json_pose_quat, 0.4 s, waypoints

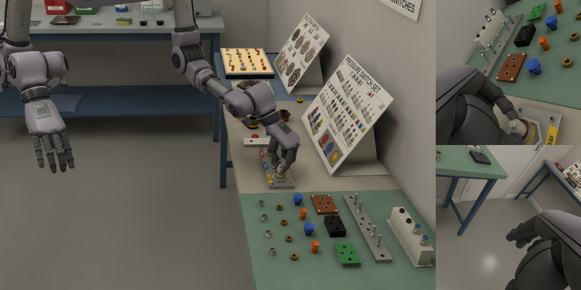R 350 -300 213, 0 0 -100, 100 0 0, 96, tips 15 -12 123, 26 105 124, 5 106 125, -16 106 122, -40 102 103. L 500 305 56, -1 1 -100, -95 -32 0, 5, tips 14 -32 124, 22 -60 126, 5 -44 68, -11 -41 60, -27 -38 55. Base. Camera 1361 -521 781, -72 49 -49, 56 83 1
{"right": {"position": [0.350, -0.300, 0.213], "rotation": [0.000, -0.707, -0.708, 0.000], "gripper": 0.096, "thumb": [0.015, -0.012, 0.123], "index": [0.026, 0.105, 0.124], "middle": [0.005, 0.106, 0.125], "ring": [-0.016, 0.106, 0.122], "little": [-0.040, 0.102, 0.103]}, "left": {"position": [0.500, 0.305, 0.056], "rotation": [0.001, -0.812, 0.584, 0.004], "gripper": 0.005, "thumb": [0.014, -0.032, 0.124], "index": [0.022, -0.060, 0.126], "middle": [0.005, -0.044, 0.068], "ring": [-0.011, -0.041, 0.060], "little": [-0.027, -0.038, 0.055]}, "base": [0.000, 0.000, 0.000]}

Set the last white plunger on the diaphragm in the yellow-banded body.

{"right": {"rotation": [-0.001, -0.706, -0.708, 0.001]}, "left": {"position": [0.501, 0.304, 0.052], "rotation": [0.001, -0.812, 0.583, 0.003], "gripper": 0.000, "thumb": [0.015, -0.036, 0.123], "index": [0.022, -0.056, 0.125], "ring": [-0.011, -0.040, 0.061], "little": [-0.027, -0.039, 0.055]}}
